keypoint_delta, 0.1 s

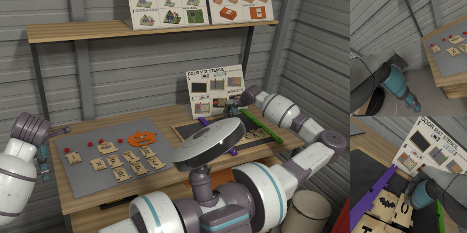R 375 936 1507, 0 100 1, -42 0 91, 6, tips 21 48 153, 30 74 154, 6 75 154. L -430 718 795, -1 100 0, 66 0 -75, 119, tips 21 14 152, 30 -130 154, 6 -130 154. Base. Camera 1021, 3 53 85, 100 -6 0

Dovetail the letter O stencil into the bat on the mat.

R515523509498500507503500495t504524490i499484494m500491496 L500500500499500500499501500 B500500500
